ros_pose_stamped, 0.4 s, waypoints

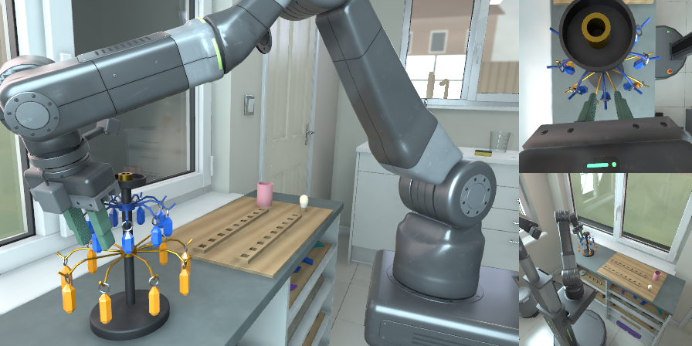R 556 323 174, 1 -34 -94, -100 -3 0, 32. Base. Camera 153 710 381, 34 -92 -19, -93 -36 3
pose: {position: {x: 0.5564, y: 0.3231, z: 0.1739}, orientation: {x: 0.705, y: -0.687, z: 0.125, w: 0.122}}
gripper: {position: 0.0323}
base: {forward: 0.0000, left: 0.0000, turn_left: 0.000}

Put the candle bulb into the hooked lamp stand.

pose: {position: {x: 0.5553, y: 0.3207, z: 0.1741}, orientation: {x: 0.706, y: -0.687, z: 0.125, w: 0.122}}
base: {forward: 0.0000, left: 0.0001, turn_left: 0.000}
